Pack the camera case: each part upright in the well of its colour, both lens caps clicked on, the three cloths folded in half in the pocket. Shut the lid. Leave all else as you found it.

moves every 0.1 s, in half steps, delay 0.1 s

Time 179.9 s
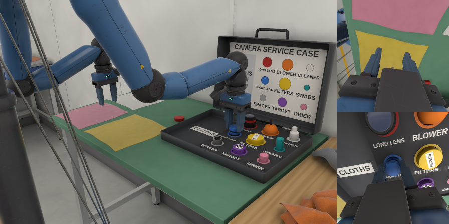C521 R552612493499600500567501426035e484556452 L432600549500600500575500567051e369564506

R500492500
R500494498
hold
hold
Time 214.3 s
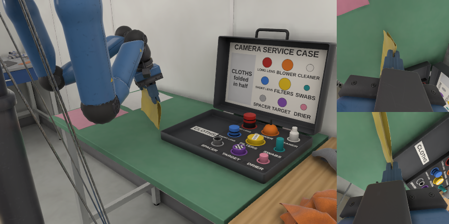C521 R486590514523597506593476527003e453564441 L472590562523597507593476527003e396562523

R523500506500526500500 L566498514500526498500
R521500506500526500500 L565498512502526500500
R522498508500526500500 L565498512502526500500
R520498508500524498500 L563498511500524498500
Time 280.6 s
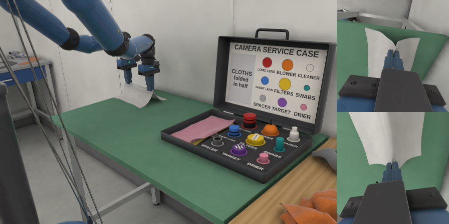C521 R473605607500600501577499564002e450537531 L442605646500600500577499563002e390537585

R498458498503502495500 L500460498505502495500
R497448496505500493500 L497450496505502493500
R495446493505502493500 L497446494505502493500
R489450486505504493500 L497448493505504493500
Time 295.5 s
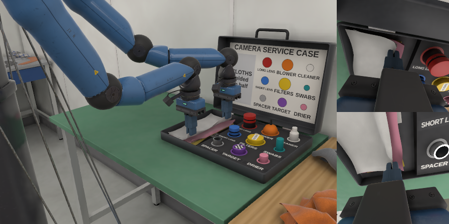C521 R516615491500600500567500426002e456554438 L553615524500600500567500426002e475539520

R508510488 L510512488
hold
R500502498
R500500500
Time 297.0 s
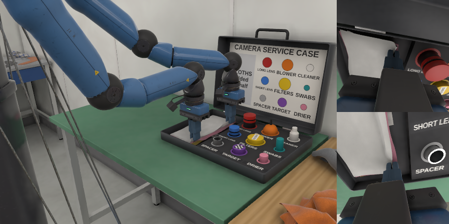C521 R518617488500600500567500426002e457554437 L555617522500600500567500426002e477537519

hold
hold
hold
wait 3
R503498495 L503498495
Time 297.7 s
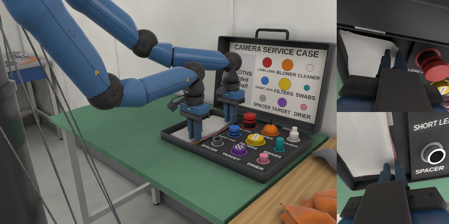C521 R518617488500600500567500426014e457554437 L555617522500600500567500426014e477537519

R508496490 L508496490500502500500
R512490486502500502500 L512490486
R514482485 L512482486
R508476490 L506474491
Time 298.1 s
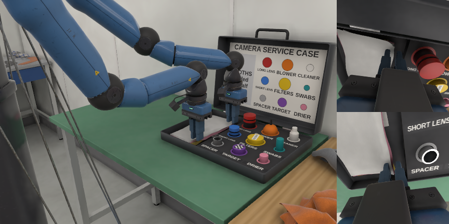C521 R520615486499600501567501426014e458554436 L557615519500600500567500425014e480534518

R502472498498500500505 L503470495500500500505
R495470505 L494472503
R492472510500500500511 L492472510500500500511
R488474512 L488474514
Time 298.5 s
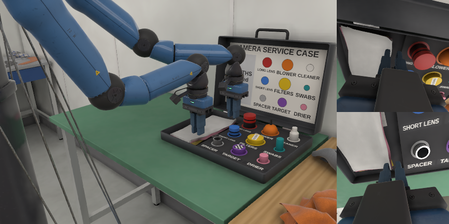C521 R519609486499600500567501426014e458554436 L556609520500600500567500425014e477537518

R486476515500500500517 L486476515500500500517
R488476514 L486476513
R488476512 L488478512500500500503
R490480510 L492482512
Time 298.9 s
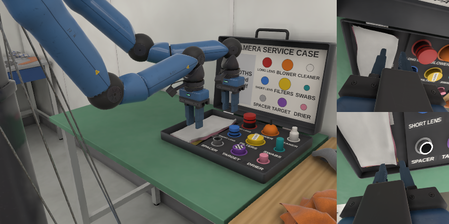C521 R517603489500600500567501426031e457553437 L554604523501600500567500425034e473541519

R491488508 L493486507
R497494505 L494492503
R498498500500500500503
R500498500
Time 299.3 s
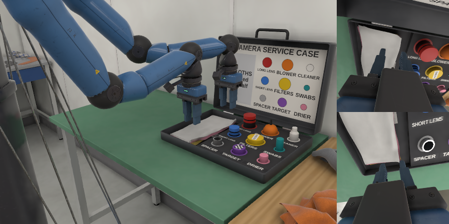C521 R516602491500600500567501426031e457553438 L552602524500600500567500425034e472542520

hold
R500500500
hold
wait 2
R502492498504504499500 L491498506
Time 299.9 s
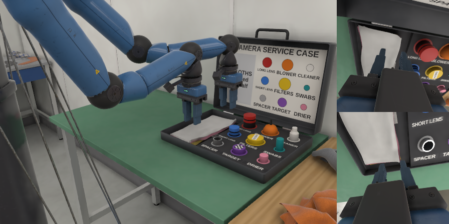C521 R516602491500600500567501426034e457553438 L553602524500600500567500425034e472542520

R501482496510512500500 L478498514500500500503
R503474495514520499500 L465498521
R505468493518524499500 L456498525500498502506
R507464493520526498500 L452496527
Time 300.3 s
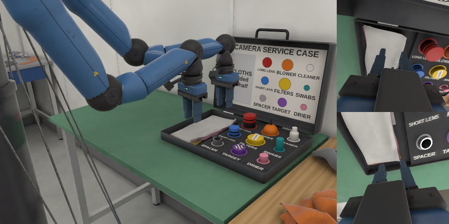C521 R517598490501600509558507419034e455555434 L547601527500600500567500425040e466547521

R509464492520526498497 L454496527
R509464494520526500500 L454496527
R512462498522528500497 L454496527500500500504
R516458499520528498500 L454498527
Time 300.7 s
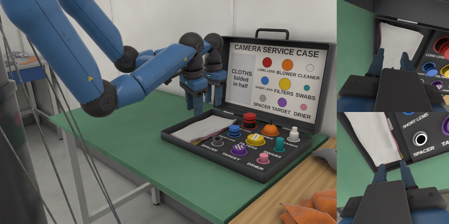C521 R519589488505597524541520411031e454557430 L537600533500600500567500426044e457552523

R520456500520526498500 L454498527500500500503
R525450505520526498500 L454496527
R530446509520526498500 L455496529
R535442514520526498500 L455498529500500502500
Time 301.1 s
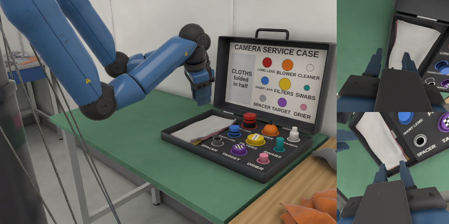C521 R524579489512592537522534409031e455557428 L527600539501600500567499426047e448557524

R539440515520526500500 L454500527500500502505
R542438519522526500500 L454498527502502502500
R544434520522528498500 L455498529500504502504
R546434520520528498500 L455498529500506500500
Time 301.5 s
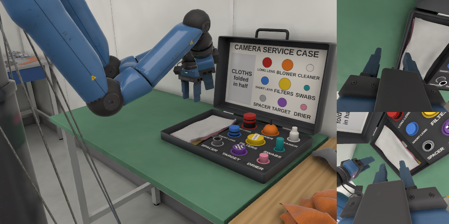C521 R532566493521585548504548412031e460554430 L516599545500600500566501425056e441559525

R546434520520526498500 L455500529500508500504
R546434520520526498500 L455500529500510500500
R546434520520526498500 L455500529500508500503
R546436520520528498500 L455498529500508502500
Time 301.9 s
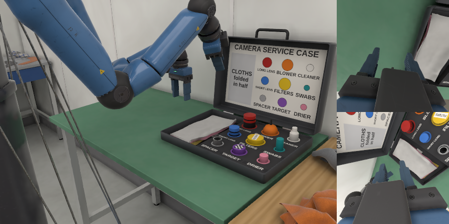C521 R543551497533577555487561422031e467550433 L506599552500600500561500421063e433562524

R546438520522528498500 L457500528500508502504
R549444523522526498500 L457500528500508500500
R554450527520526498500 L455500529502508500504
R561456533518524499500 L455500529502508500500
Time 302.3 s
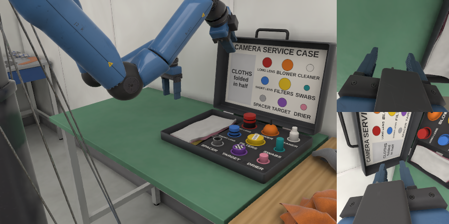C521 R554538502545568558473573437031e472545437 L497599558500600500556500417071e427563524

R567462540516520499500 L455500531500508500503
R574470547514520497500 L455500531500508502500
R577478551514518497500 L457500528500508502504
R577486553514516497500 L457500528500508500500
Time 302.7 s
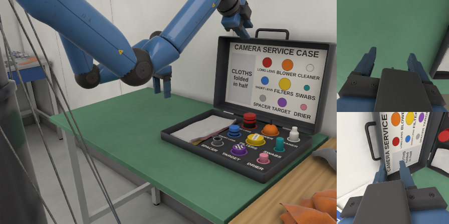C521 R569530512555560558464579451031e480536443 L486599565500600500551500414078e422564523

R575490551512516498500 L457500528500508500500
R561492542510514498500 L464498523500506502500
R542494529508510499500 L474500515500504502500
R521498514 L487500508
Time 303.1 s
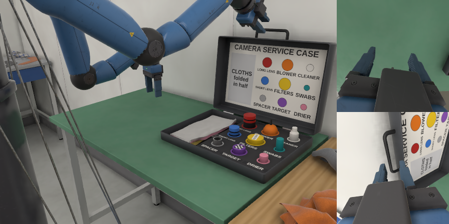C521 R584528522561555556460583462031e486526449 L478599571500600500547500411078e419564522

hold
hold
hold
R505504503500500500497
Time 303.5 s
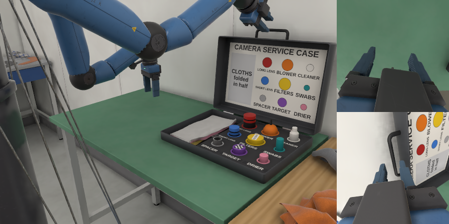C521 R586528523562554556460584463031e487526450 L477599571499600500546500411078e419564522

R512510510
R517516515
R519520517
R520520519
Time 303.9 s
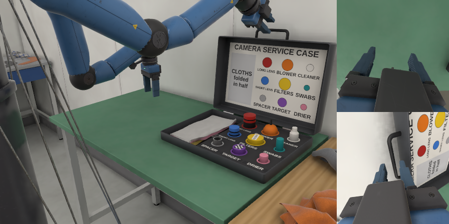C521 R589531526562555556460584463031e489522451 L477599571499600500546500411078e419564522

R520518519
R517516515
R512510510
R505504505
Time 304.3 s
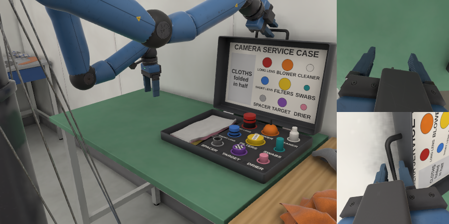C521 R593535529562555556460584463028e491517453 L477599571499600500546500411078e419564522

hold
hold
hold
hold
R500500500500502500472
